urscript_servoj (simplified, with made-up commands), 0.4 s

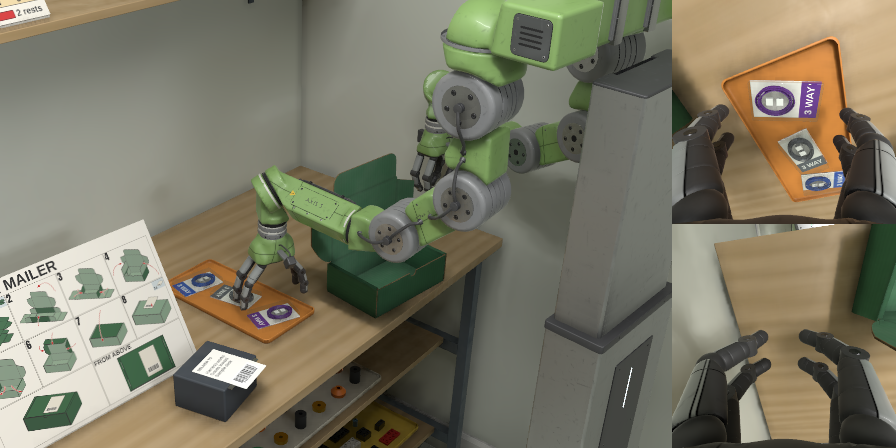R joints 12 -2 50 56 47 -131 -55, 521 -289 137, 0 0 -100, -1 100 0, 34, tips 19 -25 147, 18 25 147, -18 24 146, -18 -24 146. L joints 7 -2 39 57 37 -110 -77, 525 246 59, 7 -2 -100, 27 96 0, 125, tips 18 71 147, 18 -70 147, -18 -70 147, -18 70 147. Torso joints 799. Base. Camera -682 1325 1091, 61 -64 -47, -72 -70 3
right: servoj([0.2057, -0.0345, 0.8744, 0.9707, 0.8289, -2.2808, -0.9531])
right: rq_move(187)
right: set_thumb([0.019, -0.025, 0.147])
right: set_index([0.018, 0.025, 0.147])
right: set_middle([-0.018, 0.024, 0.146])
right: set_ring([-0.018, -0.024, 0.146])
left: servoj([0.1263, -0.0420, 0.6885, 0.9971, 0.6511, -1.9219, -1.3526])
left: rq_move(3)
left: set_thumb([0.018, 0.071, 0.147])
left: set_index([0.018, -0.070, 0.147])
left: set_middle([-0.018, -0.070, 0.147])
left: set_ring([-0.018, 0.070, 0.147])
set_torso([0.799])
set_base([0.000, 0.000, 0.0000])

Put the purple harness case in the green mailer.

right: rq_move(186)
left: servoj([0.1234, 0.0113, 0.5937, 0.9423, 0.5857, -1.7881, -1.4168])
left: set_thumb([0.018, 0.070, 0.147])
left: set_middle([-0.018, -0.069, 0.146])
